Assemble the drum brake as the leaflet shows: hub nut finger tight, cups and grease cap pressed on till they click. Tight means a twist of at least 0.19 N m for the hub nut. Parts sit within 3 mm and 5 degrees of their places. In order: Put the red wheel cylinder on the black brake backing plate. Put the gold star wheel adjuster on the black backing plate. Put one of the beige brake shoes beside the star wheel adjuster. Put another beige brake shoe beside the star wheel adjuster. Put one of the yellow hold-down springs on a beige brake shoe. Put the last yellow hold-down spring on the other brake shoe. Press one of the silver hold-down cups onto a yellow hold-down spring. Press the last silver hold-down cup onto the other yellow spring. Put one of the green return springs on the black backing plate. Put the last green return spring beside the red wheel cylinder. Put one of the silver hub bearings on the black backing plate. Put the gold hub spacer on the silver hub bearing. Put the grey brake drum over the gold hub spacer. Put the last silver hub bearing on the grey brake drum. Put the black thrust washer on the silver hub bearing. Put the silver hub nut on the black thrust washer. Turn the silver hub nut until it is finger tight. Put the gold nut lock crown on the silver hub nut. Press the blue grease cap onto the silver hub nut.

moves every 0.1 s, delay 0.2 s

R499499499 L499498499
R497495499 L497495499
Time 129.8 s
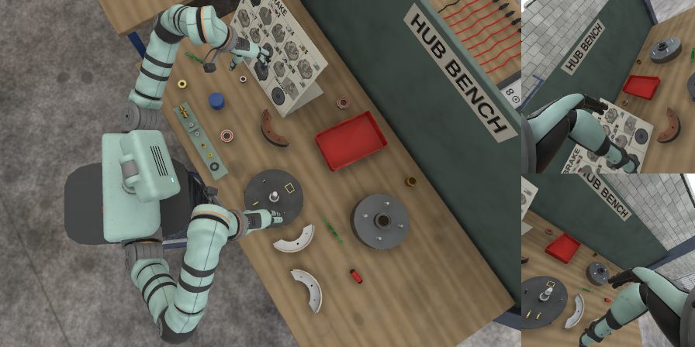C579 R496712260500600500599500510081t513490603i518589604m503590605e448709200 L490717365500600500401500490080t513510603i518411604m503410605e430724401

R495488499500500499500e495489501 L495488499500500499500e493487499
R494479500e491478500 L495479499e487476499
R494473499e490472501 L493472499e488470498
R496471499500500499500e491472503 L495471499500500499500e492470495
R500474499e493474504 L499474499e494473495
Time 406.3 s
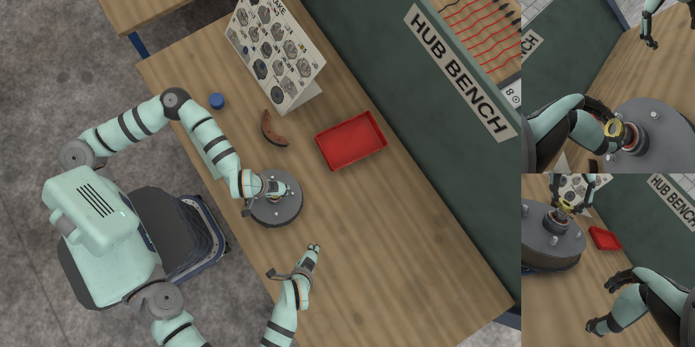C579 R531774233500600500563500577057t513504604i520573605m506574606e481720151 L509770284500600500401500489029t513482604i520441605m506440605e438721339

L498498501
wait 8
L498502500499500500500
L498505499
L498506499
L498506500
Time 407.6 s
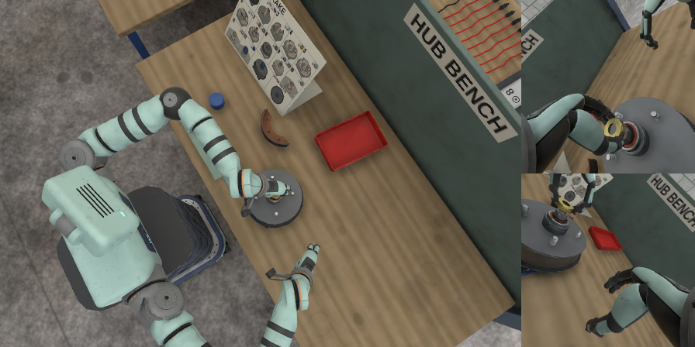C579 R531774233500600500563500577057t513504604i520573605m506574606e481720151 L509771284500600499401500489029t513482604i520441605m506440605e438721340

L498506501
L498505501
L498502500
hold
hold
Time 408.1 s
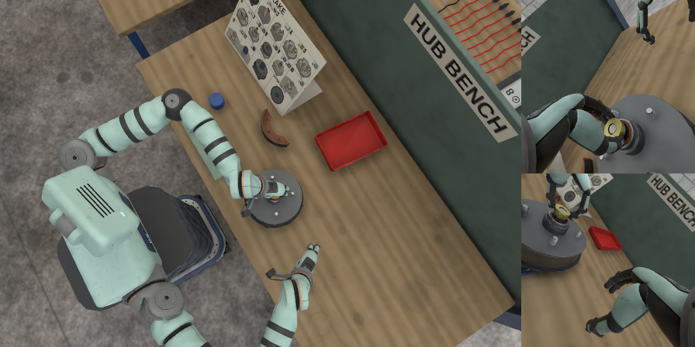C579 R531774233500600500563500577057t513504604i520573605m506574606e481720151 L509775283500600499401499489029t513482604i520441605m506440605e438724340

Lt501488497i500506499m499506498
Lt500496500i500502500m500502500
Lt500501500i500499500m500499500
Lt500501500i499499500
Lt500502500i500498500m500498500
Lt500502500i500498500m500498500
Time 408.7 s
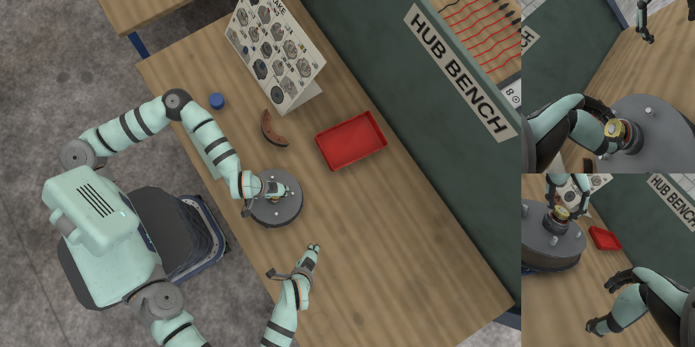C579 R531774233500600500563500577057t513504604i520573605m506574606e481720151 L509775283500600499401499489031t513483604i520439605m505439605e438724340

Lt500505500i500495500m500495500
Lt500504500
hold
Li500498500
hold
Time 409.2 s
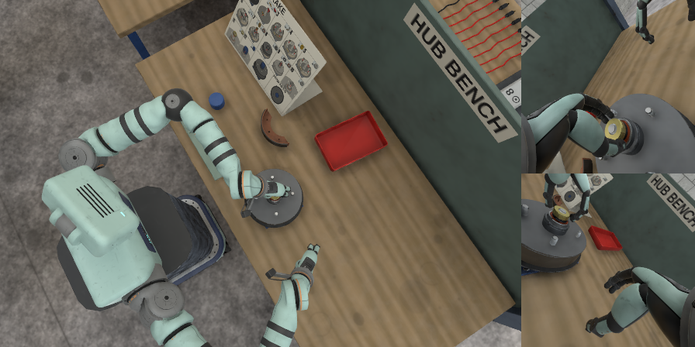C579 R531774233500600500563500577057t513504604i520573605m506574606e481720151 L509775283500600499401499489040t513487604i520435605m505434605e438724340

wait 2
L496492506t500505500i500495500m500495500
L491488513t500511500i500489500m500489500
L483495526t500514500i500486500m500486500
L476504539
L473509545
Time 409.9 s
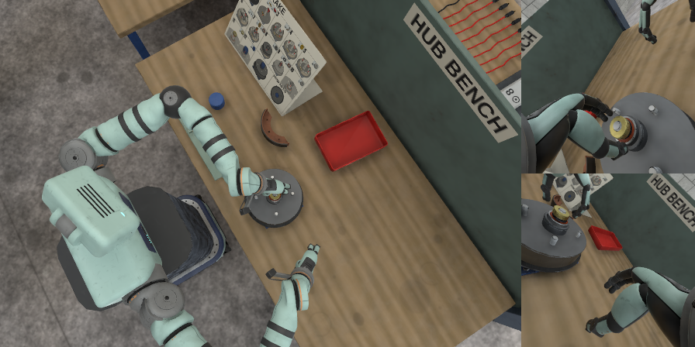C579 R531774233500600500563500577057t513504604i520573605m506574606e481720151 L506772287500600499401500489057t513495605i520425605m505426605e435722346

L473510547i500499500
L473511546
L472511546
L472510546e460503529
L473510546
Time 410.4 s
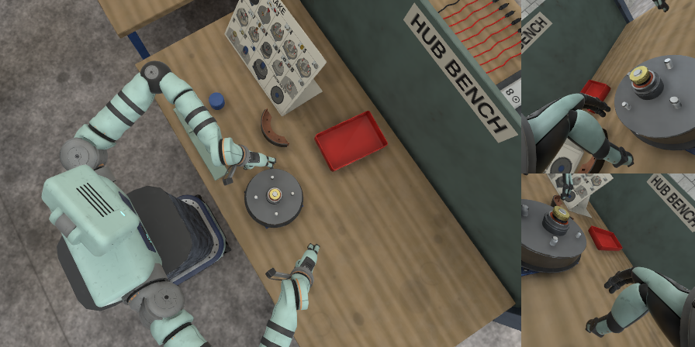C579 R531774233500600500563500577057t513504604i520573605m506574606e481720151 L493778312500600499401500489072t513503604i520418605m505418605e416726367

L473511546
L472511546
L472510546
L473510546
L473510546
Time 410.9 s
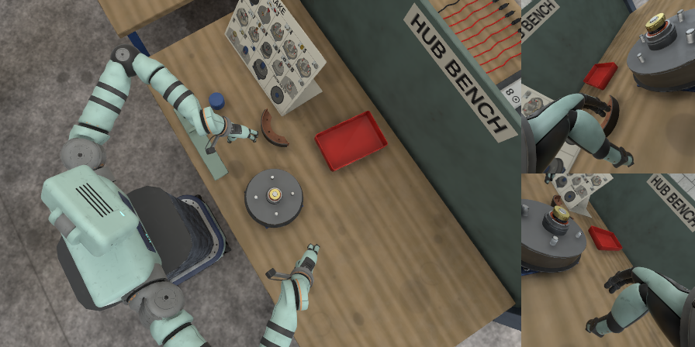C579 R531774233500600500563500577057t513504604i520573605m506574606e481720151 L478784337500600499401500490072t513503604i520418605m505418605e392728379

L473510545501500500500
L473510545
L473510545500500500500
L476509541
L479508536
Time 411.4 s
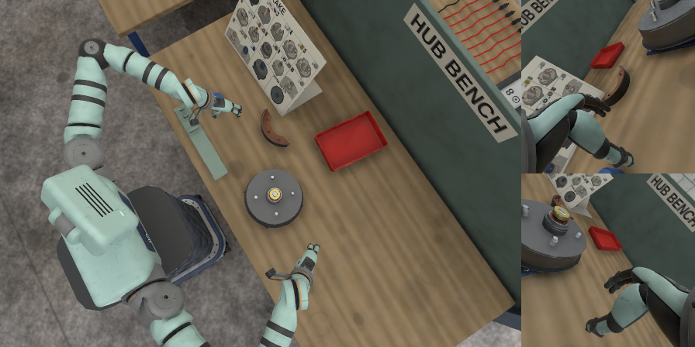C579 R531774233500600500563500577057t513504604i520573605m506574606e481720151 L465790360500600500401500490072t513503604i520418605m505418605e374728381

L484506525
L489503516
L494501509
L497500504
L498499501
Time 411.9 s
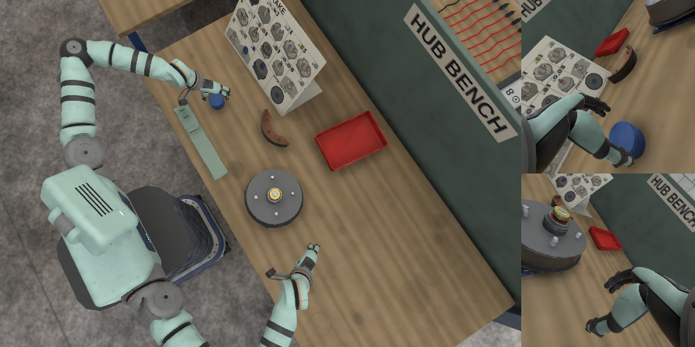C579 R531774233500600500563500577057t513504604i520573605m506574606e481720151 L456794377500600499401500490072t513503604i520418605m505418605e363727381

hold
hold
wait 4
L500499499
hold
hold
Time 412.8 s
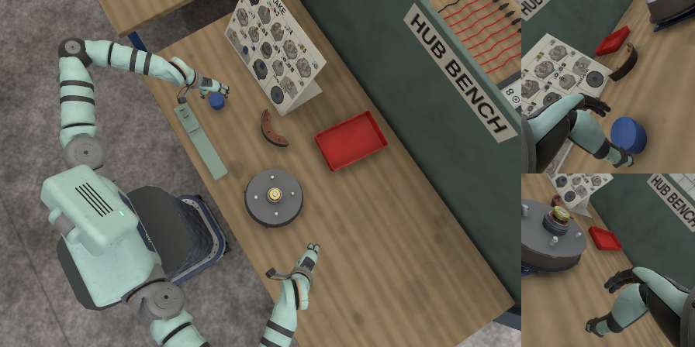C579 R531774233500600500563500577057t513504604i520573605m506574606e481720151 L455795378500600499401500490072t513503604i520418605m505418605e362727381

hold
L499506499
L500513499501500500500
L500515499
L500514499e507504501
L499512499e506504501
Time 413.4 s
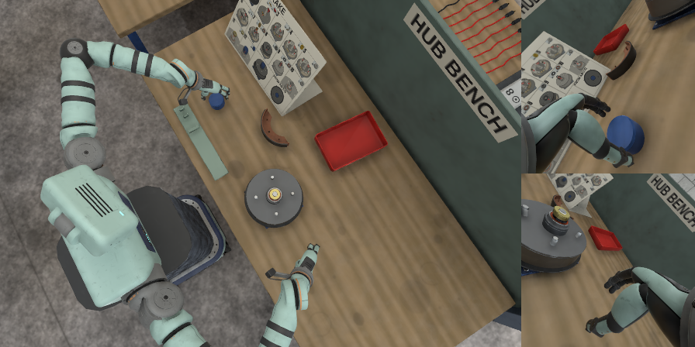C579 R531774233500600500563500577057t513504604i520573605m506574606e481720151 L455799378500600500401500490072t513503604i520418605m505418605e364729381

L499508500
L499504500
hold
L499499499
Lt500497500i500503500m500503500
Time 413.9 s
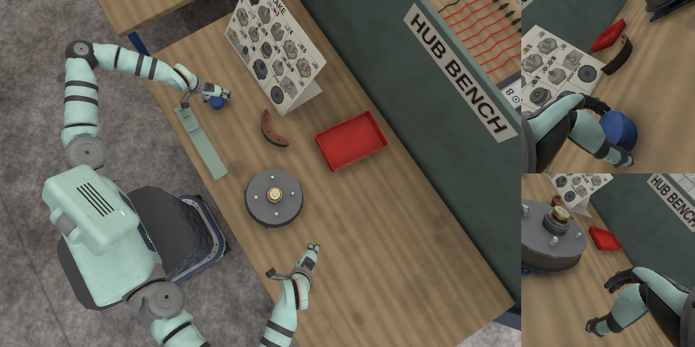C579 R531774233500600500563500577057t513504604i520573605m506574606e481720151 L456804378500600500401500490072t513503604i520418605m505418605e365730381

Lt500495500i500505500m500505500
Lt500495500i500505500m500505500
Lt500495500i500505500m500505500
Lt500495500i500505500m500505500
Lt500495500i500505500m500505500
Lt500495500i500505500m500505500
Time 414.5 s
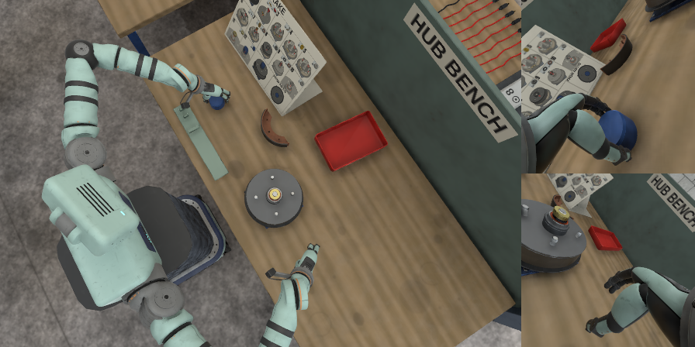C579 R531774233500600500563500577057t513504604i520573605m506574606e481720151 L456804378500600500401500490061t513498604i520424605m505424605e365731381

Lt500501500i500501500m500502500
Lt501484499i499507500m500507499
Lt502467494i499515499m500514497
Lt503455487i498522497m500520495
Lt503458487m499521494
Lt504457486i498524496m499523494
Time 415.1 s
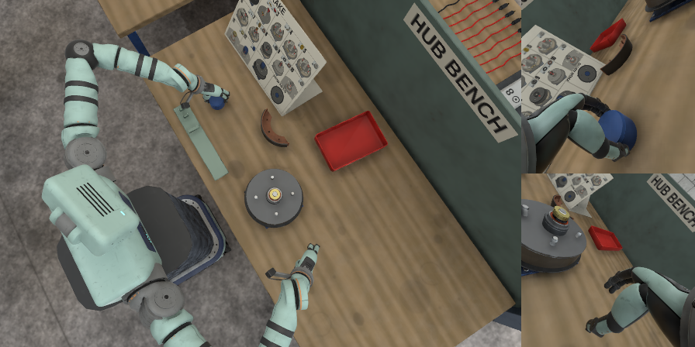C579 R531774233500600500563500577057t513504604i520573605m506574606e481720151 L456804378500600500401500490051t513492605i520429605m506428605e365731381

hold
hold
L499488499
L499476498
L503470492500501500500
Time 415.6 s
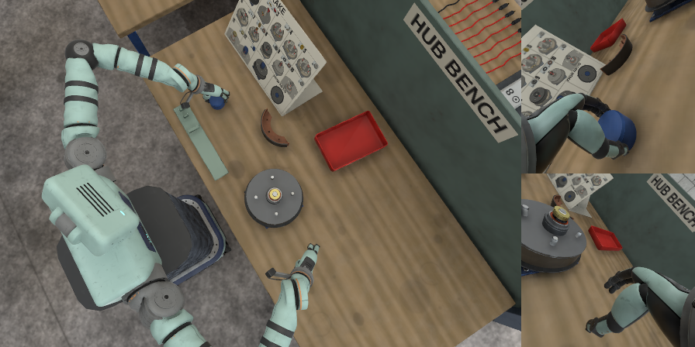C579 R531774233500600500563500577057t513504604i520573605m506574606e481720151 L456804378500600500401500490050t513491605i520429605m505428605e365731381

L509469483500503500500
L516473471500505500500
L521480462500506500500
L523483458500507500500
L523483457500507500500
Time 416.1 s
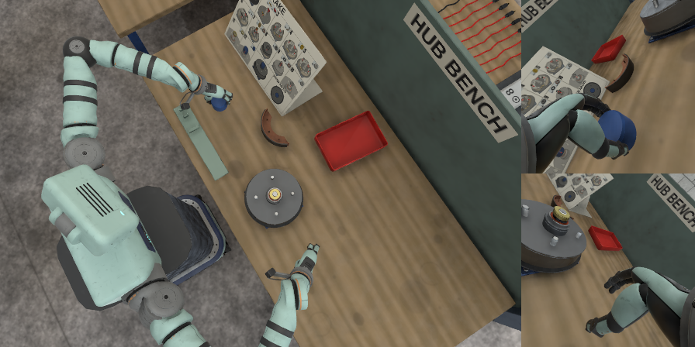C579 R531774233500600500563500577057t513504604i520573605m506574606e481720151 L462789366500600500400500496050t513492605i520429605m505429605e369726381

L523483457500507500500
L523483457499507499500e537497495
L522483458499507499500
L522483458500506500500
L523483458500506500500
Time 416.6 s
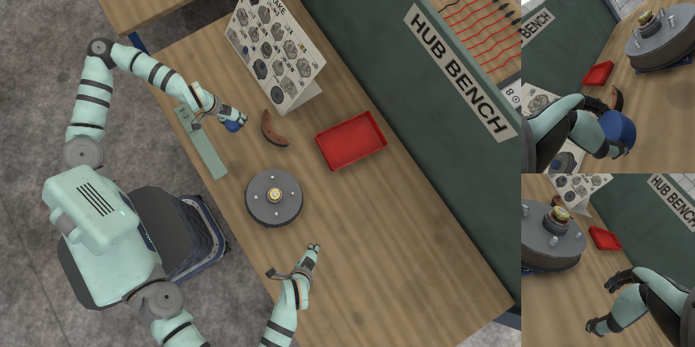C579 R531774233500600500563500577057t513504604i520573605m506574606e481720151 L475780343500600500400500510050t513492605i520429605m505429605e387725379

L523483458500507499500
L523483458500507499500
L522483458500507500500
L522483458500507500500
L522483458500507499500
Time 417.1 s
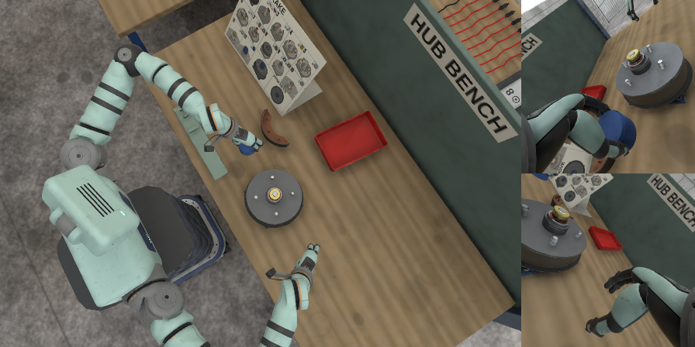C579 R531774233500600500563500577057t513504604i520573605m506574606e481720151 L488772319499600501402499522050t513492605i520429605m505429605e408723371

L522483458499507499500
L522483458499506499500
L522483459500506499500
L522484460500507499500
L519492465500506499500
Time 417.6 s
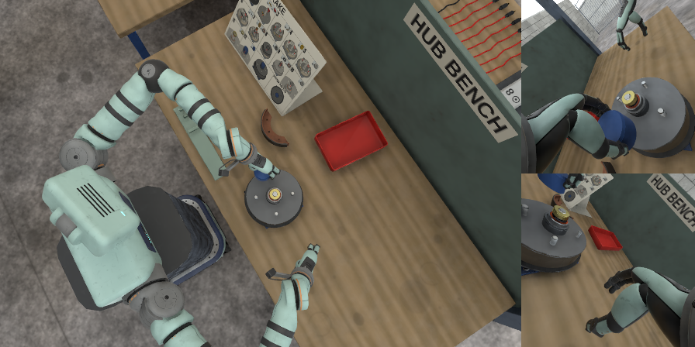C579 R531774233500600500563500577057t513504604i520573605m506574606e481720151 L501764296499600501406499534050t513492605i520429605m505429605e426719356

L514500472500504499500
L508505484499503498500
L502508495
L499507501
L498504501
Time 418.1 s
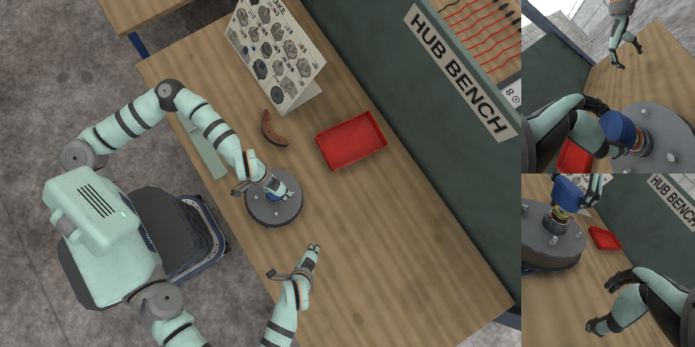C579 R531774233500600500563500577057t513504604i520573605m506574606e481720151 L509764283500600500409500541050t513492605i520429605m505429605e435720346

hold
L499499500
hold
hold
hold
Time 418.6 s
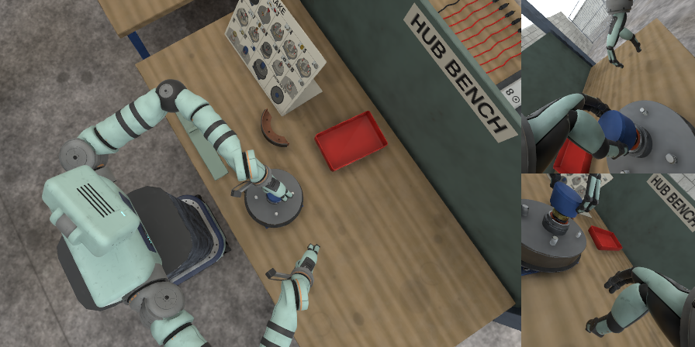C579 R531774233500600500563500577057t513504604i520573605m506574606e481720151 L509766283501600500409500541050t513492605i520429605m505429605e435722346

hold
hold
hold
hold
L497498501
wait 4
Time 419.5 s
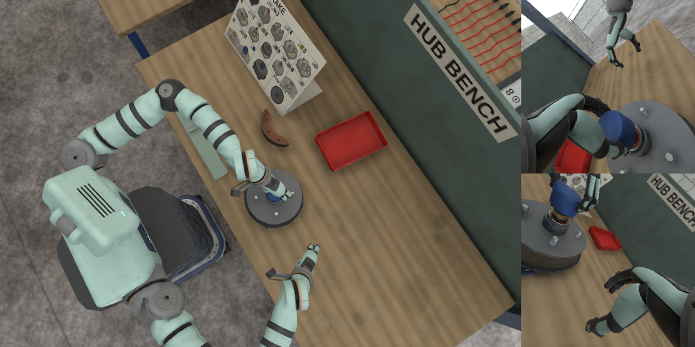C579 R531774233500600500563500577057t513504604i520573605m506574606e481720151 L508766283501600500409500541050t513492605i520429605m505429605e435722346

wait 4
L498503501500500501500
L499508500
L499511500500500501500
L498512500
L498512500
L498510500
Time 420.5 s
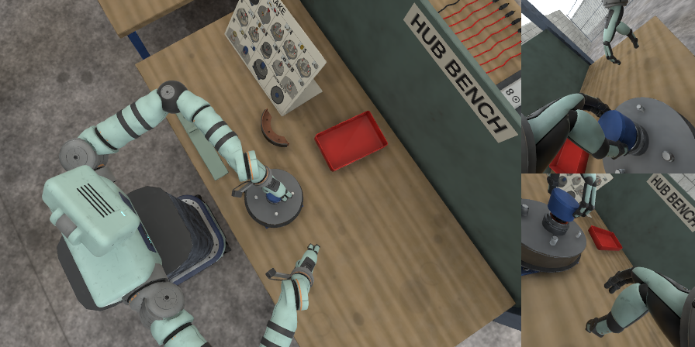C579 R531774233500600500563500577057t513504604i520573605m506574606e481720151 L508770283499600500409499541050t513492605i520429605m505429605e435724346

L498508500
L498507500e501502499
L499506501
L498507501
hold
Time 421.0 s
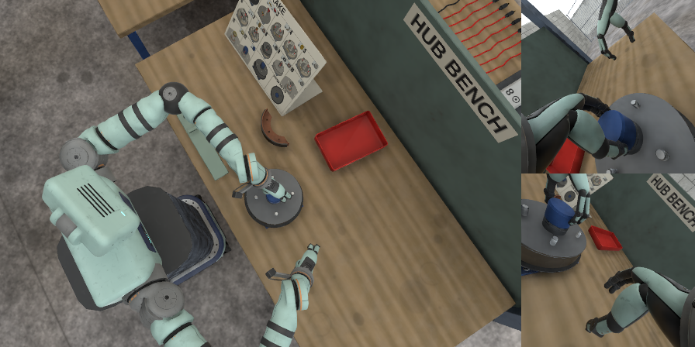C579 R531774233500600500563500577057t513504604i520573605m506574606e481720151 L508775283499600500409499541050t513492605i520429605m505429605e435727346

hold
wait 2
L499503501
L499500501
L498497500
L498495500i497524495m501523494
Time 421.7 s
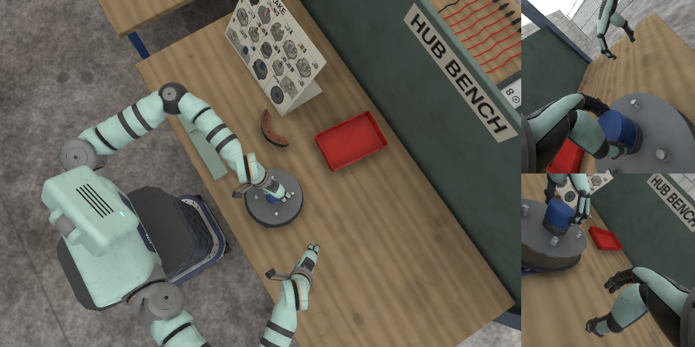C579 R531774233500600500563500577057t513504604i520573605m506574606e481720151 L508776283499600500409499541050t513492605i520429605m504429605e435727346

hold
hold
hold
hold
Lt502466492i498518498m500517497
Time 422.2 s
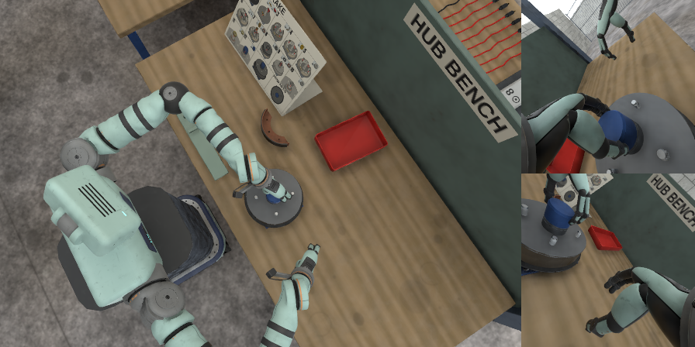C579 R531774233500600500563500577057t513504604i520573605m506574606e481720151 L508775283499600500409499541051t513492605i519429606m506428605e435726346

Lt500488499i499506500m500506499
Lt500501500i500499500m500499500
L498496500t500501500i500499500
Lt500501500i500499500m500499500
Lt500501500i500498500m500498500
Lt500505499i500495500m500495500
Lt500510499i500489500m500489500
Lt500508500i500492500m500492500
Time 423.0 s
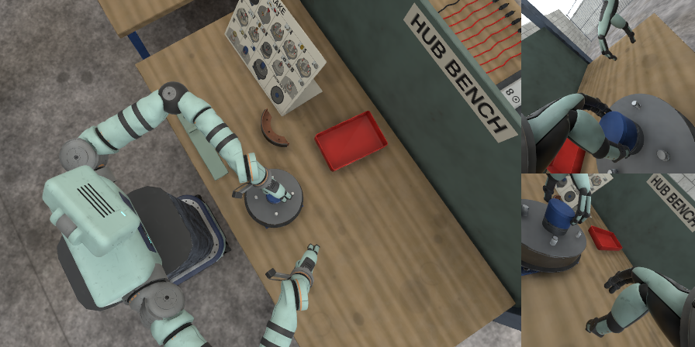C579 R531774233500600500563500577057t513504604i520573605m506574606e481720151 L508775283499600500409499541056t513495605i520426606m506426605e435726346

Lt500503500i500497499m500497499
Li500503499m500502499
Lt500498500i500503500m500503500
hold
hold
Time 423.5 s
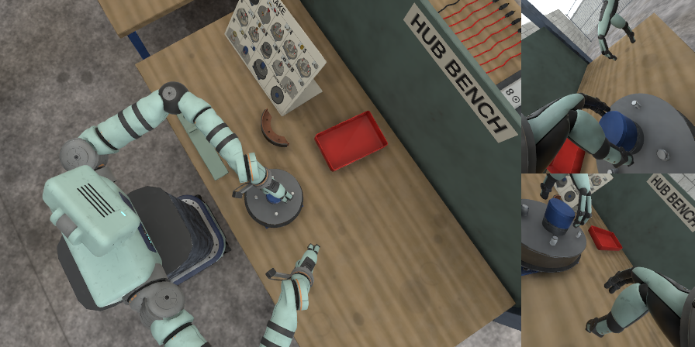C579 R531774233500600500563500577057t513504604i520573605m506574606e481720151 L508775283499600500409499541069t513502604i520420605m506419605e435726346

L498487500
L497475502t500503500i500497500m500498500
L491471510500498500500t500506500i500494500m500494500
L484473520500496500500m500495500
L475483532500495500500
L469494541500494500500
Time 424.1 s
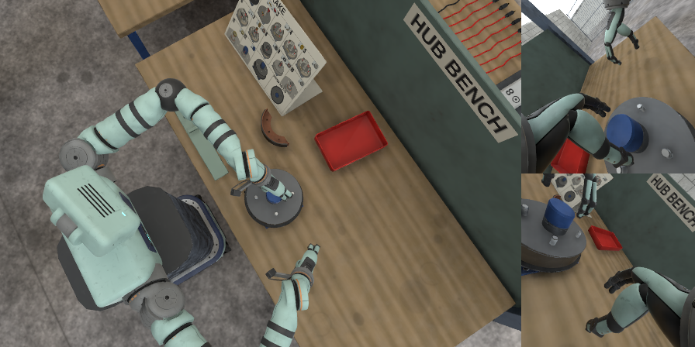C579 R531774233500600500563500577057t513504604i520573605m506574606e481720151 L506765286499600500408499539078t513506604i520415606m506416605e431719350

L467499545500493500500
L466500545500492501500
L466499544500492501500
L466499543500493501500
L466500544501493501500
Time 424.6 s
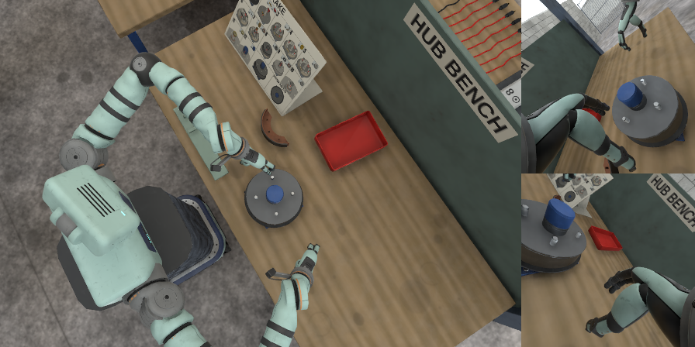C579 R531774233500600500563500577057t513504604i520573605m506574606e481720151 L490763309500600500404500527080t513507604i520414605m506415605e411717368

L466500544501493501500
L466500545500493501500
L466500545500492501500
L466499544500492501500
L467499543500493500500
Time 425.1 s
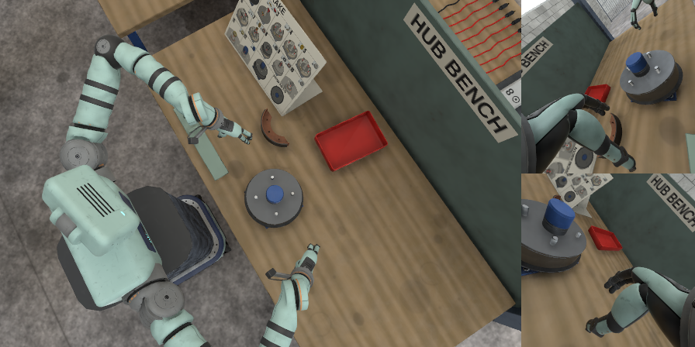C579 R531774233500600500563500577057t513504604i520573605m506574606e481720151 L474763330500600500401500516080t513507604i520414605m506415605e390717377

L468500542500493500500
L470500540501493501500
L476500530501495501500
L484499520500497501500
L492499510500498501500
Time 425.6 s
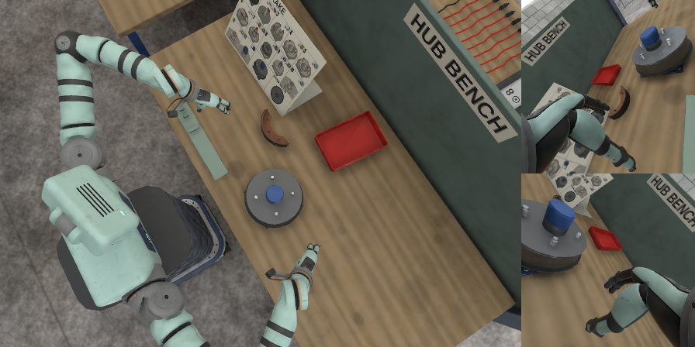C579 R531774233500600500563500577057t513504604i520573605m506574606e481720151 L456763355500600500400500501080t513507604i520414605m506415605e361716378

hold
hold
hold
hold
hold
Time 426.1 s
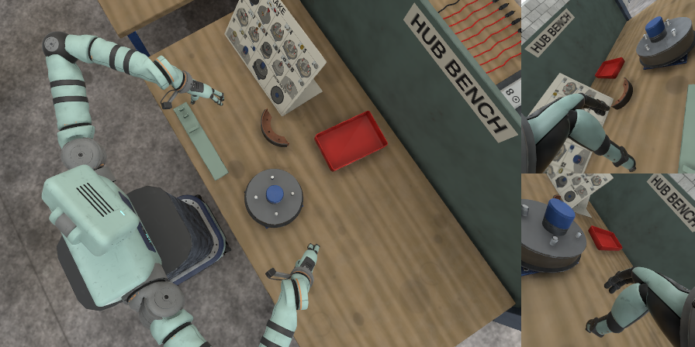C579 R531774233500600500563500577057t513504604i520573605m506574606e481720151 L453763359500600500400500499080t513507604i520414605m506415605e359715378

hold
hold
hold
hold
hold
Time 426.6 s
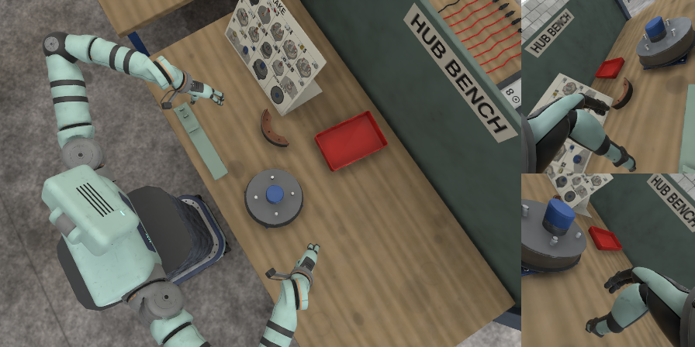C579 R531774233500600500563500577057t513504604i520573605m506574606e481720151 L453763359500600500400500499080t513507604i520414605m506415605e359715378

hold
hold
hold
hold
hold
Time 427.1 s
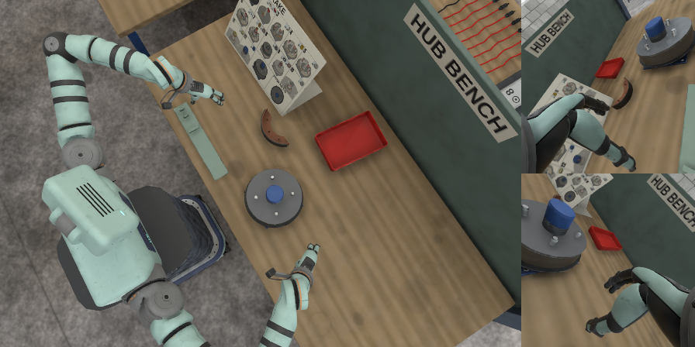C579 R531774233500600500563500577057t513504604i520573605m506574606e481720151 L453763359500600500400500499080t513507604i520414605m506415605e359715378

done
